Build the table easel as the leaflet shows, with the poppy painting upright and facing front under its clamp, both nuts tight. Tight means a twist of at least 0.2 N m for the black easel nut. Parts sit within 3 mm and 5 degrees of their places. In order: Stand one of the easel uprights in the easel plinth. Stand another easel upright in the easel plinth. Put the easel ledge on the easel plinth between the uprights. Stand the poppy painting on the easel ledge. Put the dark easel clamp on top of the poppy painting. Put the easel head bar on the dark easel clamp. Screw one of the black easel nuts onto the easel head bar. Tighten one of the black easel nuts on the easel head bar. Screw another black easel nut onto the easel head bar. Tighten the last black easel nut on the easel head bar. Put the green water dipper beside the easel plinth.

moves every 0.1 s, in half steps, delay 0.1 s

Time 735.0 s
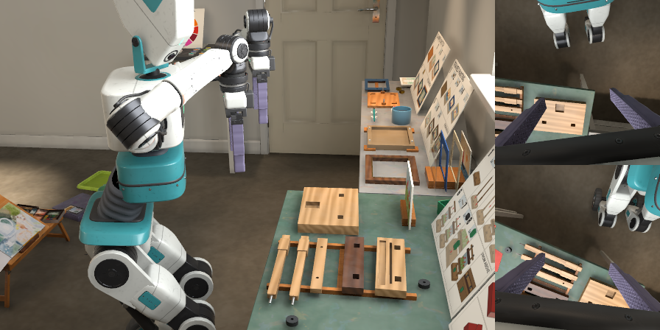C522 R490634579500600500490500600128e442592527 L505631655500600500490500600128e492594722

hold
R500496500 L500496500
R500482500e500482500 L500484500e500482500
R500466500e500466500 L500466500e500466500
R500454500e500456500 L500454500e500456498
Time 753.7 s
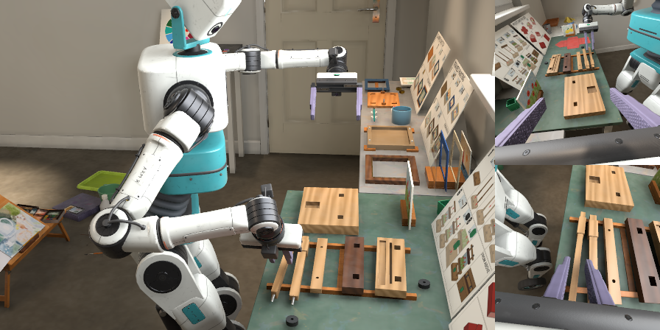C522 R516686554515576563597499478030e431644508 L563643680486550415401500516128e497610743

R512488559
R508494539
R505498519
hold
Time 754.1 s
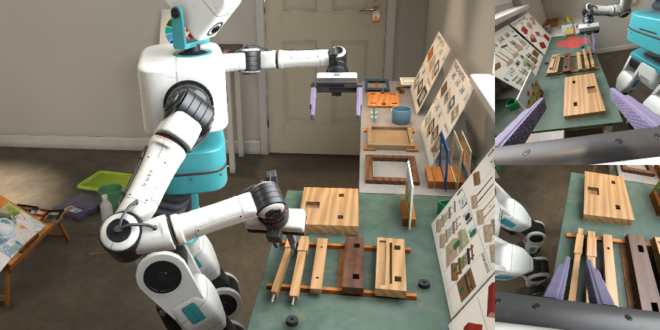C522 R518684563516576563597498478030e434645508 L563643680486550414401500516128e497610743

hold
hold
R500514502502500501494
R501530504504500501500
R502540501
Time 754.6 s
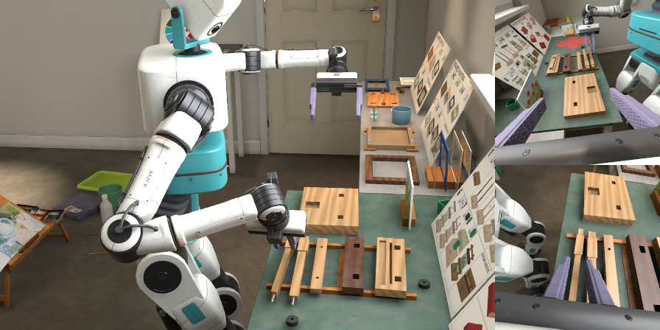C522 R518688564515575564597499478030e434646509 L563643680486550414401500516128e497610743

R502544500
R500540500
R500530500
R500516500
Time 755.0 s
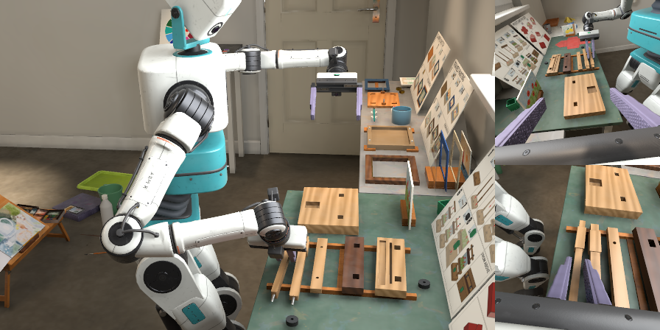C522 R518696564515575565597499478024e433648510 L563643680486550414401500516128e497610743

R500506500
hold
R500500500500500500476
hold
hold
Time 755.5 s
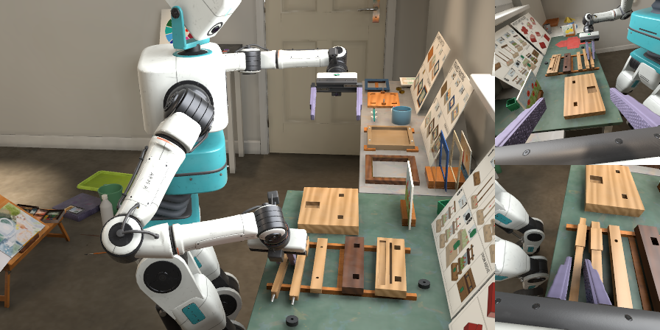C522 R518697564515575565597499478024e433648511 L563643680486550414401500516128e497610743

hold
hold
hold
R500496500e499504504
R500482500
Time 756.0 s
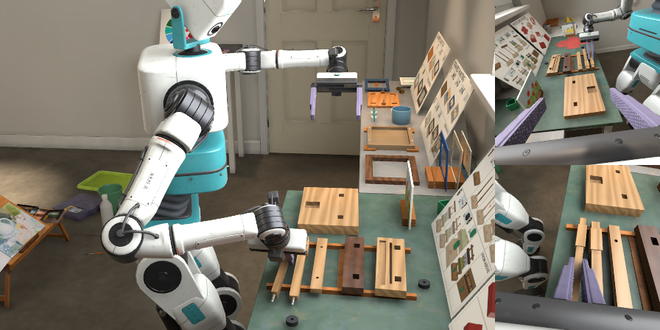C522 R518697564515575565597499478013e433648511 L563643680486550414401500516128e497610743

R500464500
R498450500
R498444500
R500452500
